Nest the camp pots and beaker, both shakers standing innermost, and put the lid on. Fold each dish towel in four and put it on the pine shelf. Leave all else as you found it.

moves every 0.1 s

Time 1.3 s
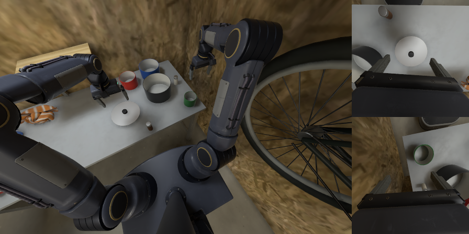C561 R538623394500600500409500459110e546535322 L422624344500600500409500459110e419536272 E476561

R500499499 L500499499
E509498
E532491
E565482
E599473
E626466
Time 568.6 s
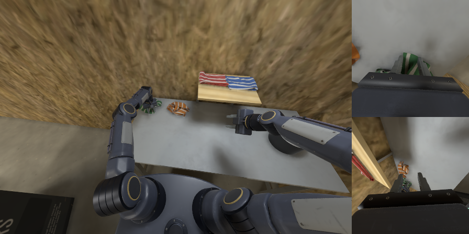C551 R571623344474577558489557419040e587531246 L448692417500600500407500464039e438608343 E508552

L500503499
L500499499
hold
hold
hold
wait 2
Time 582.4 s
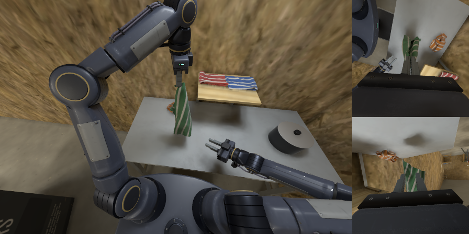C551 R547650327427534560437500423028e637588246 L504571352500600500486500599002e445540309 E508552

L498499500500484500500
L499499500500482500500
L499499499500481500500
L499500500500481500500
L499499500500481500500
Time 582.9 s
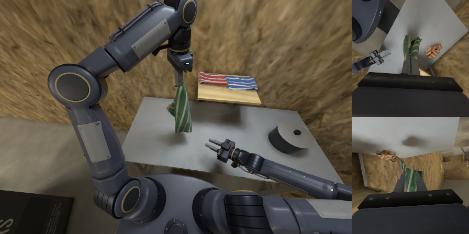C551 R547650327427534560437500423028e637588246 L504571352500600500455500589002e446539308 E508552

L498499500500481500500
L498499500500481500500
L498499500500481500500
L499499500500480500500
L499499500501481500500
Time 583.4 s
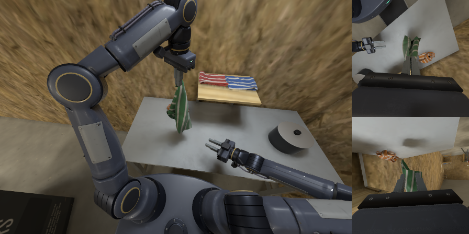C551 R547650327427534560437500423028e637588246 L504570353500600500430500572002e447538307 E508552

L499499500501481500500
L498499500500481500500
L498499500500481500500e500501502
L498499500500481500500
L498499500500481500500
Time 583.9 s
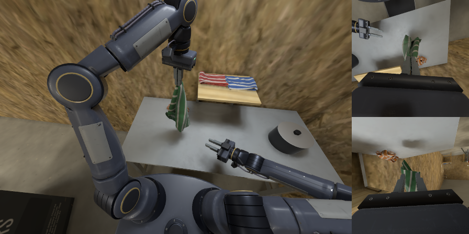C551 R547650327427534560437500423028e637588246 L504570354499600500409499541002e447538306 E508552

L499499499500481499500
L499499499500481499500
L499499500500481500500
L498499501500481500500
L499500500500481500500
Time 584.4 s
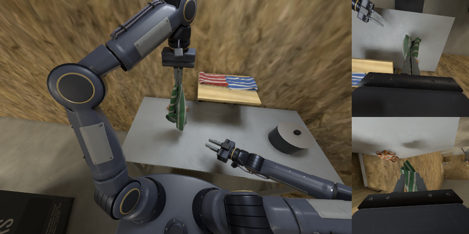C551 R547650327427534560437500423028e637588246 L504570354500600500400500508002e448537305 E508552

L498499500500481500500
L499499499500481500500
L499499500500482500500
L499499500500481500500
L498499500500481500500
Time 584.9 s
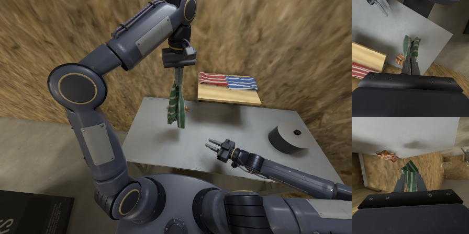C551 R547650327427534560437500423028e637588246 L504570355500600500403500475002e450537304 E508552

L498499500500481500500
L498499500501482500500
L499500499501488500500
hold
hold
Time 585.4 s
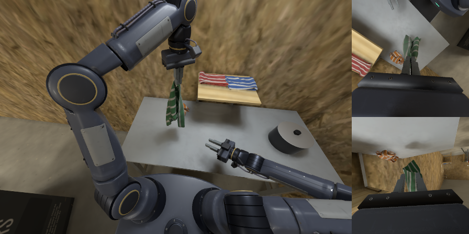C551 R547650327427534560437500423028e637588246 L504570355500600500410500456002e450536303 E508552

L498499500
hold
hold
L499499499500494500500
L499499499500486500500
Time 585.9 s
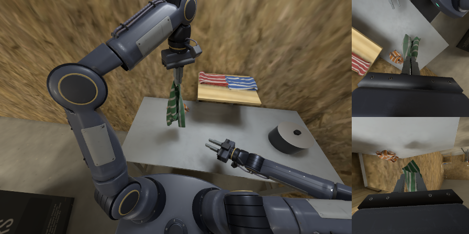C551 R547650327427534560437500423028e637588246 L504570355500600500413500451002e450536303 E508552

L498499499500482500500
L498499500500481500500
L498499500500481500500
L499500500500481500500
L499500500500481500500
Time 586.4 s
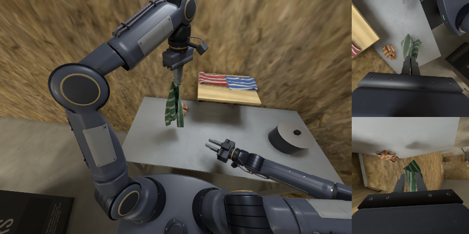C551 R547650327427534560437500423028e637588246 L504570355499600500431499427002e451535303 E508552

L498499500500481499500
L498499499501481499500e499500500
L498499499501481500500
L499500499500480500500
L499499500500481500500
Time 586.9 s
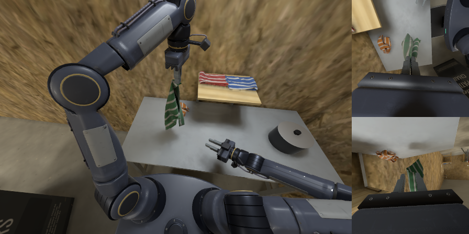C551 R547650327427534560437500423028e637588246 L503570356500600500463500407002e452535302 E508552

L499499500500481500500
L498499500500481500500
L498500500500481500500
L498500500500481500500
L498499499500481500500
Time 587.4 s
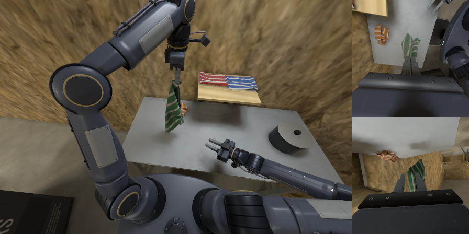C551 R547650327427534560437500423028e637588246 L503570356500600500496500400002e453535301 E508552

L498499499500481500500
L498499500501481500500
L498499500501481500500
L498499500500481500500
L499499500500481500500
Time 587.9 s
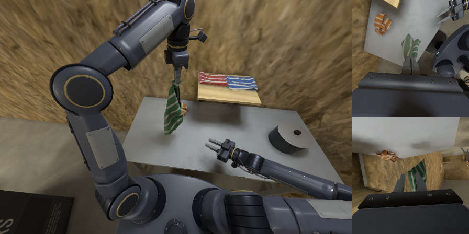C551 R547650327427534560437500423028e637588246 L503570357500600500529500404002e454534300 E508552

L499500500500481500500
L499500500500481500500
L498499500500481500500
L498499500500482500500
L498499499500484500500
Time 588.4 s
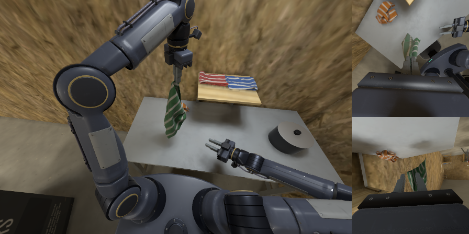C551 R547650327427534560437500423028e637588246 L503570357499600500559500419002e455534300 E508552

L499500499500487500500
L499500499501491500500e504497496
L498500499501494500500
L498499499
hold
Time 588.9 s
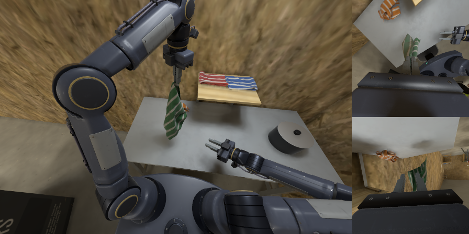C551 R547650327427534560437500423028e637588246 L503570357499600500568501427002e456533298 E508552

hold
hold
hold
hold
hold
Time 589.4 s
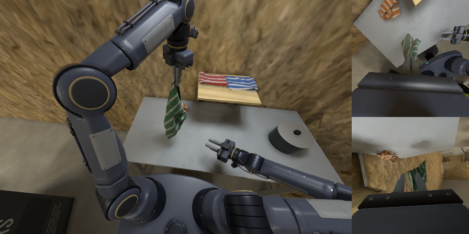C551 R547650327427534560437500423028e637588246 L503570357499600500568501426002e456533298 E508552

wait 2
R496498501
R492496504
R486494510500501501500 L499499499
R480492515500501501503
R475489519501501501500e506556516
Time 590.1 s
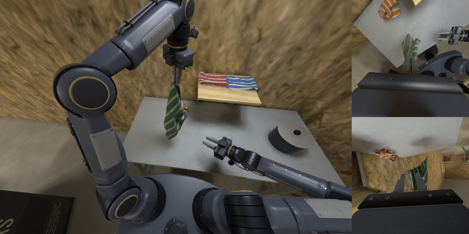C551 R542648331427533560436500423028e639598248 L503570358499600500568501426002e456533298 E508552

R473488521501501501500e502553525 Le500500500
R474488521501502501500e497543532
R473489521501502501500e494536537
R473489520502502501500e491533538
R474491520e488531538
